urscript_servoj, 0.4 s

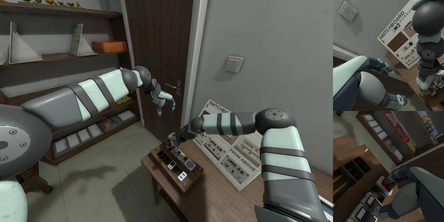R joints 119 40 48 108 36 7 -51, 523 -166 858, -5 -3 -100, 90 44 -6, 51, tips 12 6 105, 19 70 105, 5 70 104, -8 34 55. L joints 140 -8 42 62 3 -49 -35, 532 -126 1117, 1 -1 -100, -43 90 -1, 54, tips 12 -6 105, 20 -73 105, 5 -72 106, -8 -34 55. Torso joints 664. Base. Camera 133 -23 1414, 79 -21 -58, -26 -97 0
servoj([2.0801, 0.7016, 0.8302, 1.8888, 0.6225, 0.1194, -0.8944]) # right
rq_move(93) # right
set_thumb([0.012, 0.006, 0.105]) # right
set_index([0.019, 0.070, 0.105]) # right
set_middle([0.005, 0.070, 0.104]) # right
set_ring([-0.008, 0.034, 0.055]) # right
servoj([2.4457, -0.1385, 0.7390, 1.0908, 0.0483, -0.8497, -0.6094]) # left
rq_move(84) # left
set_thumb([0.012, -0.006, 0.105]) # left
set_index([0.020, -0.073, 0.105]) # left
set_middle([0.005, -0.072, 0.106]) # left
set_ring([-0.008, -0.034, 0.055]) # left
set_torso([0.664])
set_base([0.000, 0.000, 0.0000])

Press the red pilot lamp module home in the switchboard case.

servoj([2.0426, 0.6828, 0.8135, 1.8608, 0.6230, 0.1039, -0.9020]) # right
rq_move(77) # right
set_index([0.020, 0.074, 0.105]) # right
set_middle([0.006, 0.075, 0.106]) # right
servoj([2.4314, -0.1465, 0.7352, 1.0617, 0.0474, -0.8658, -0.6114]) # left
rq_move(85) # left
set_thumb([0.013, -0.007, 0.105]) # left
set_torso([0.663])
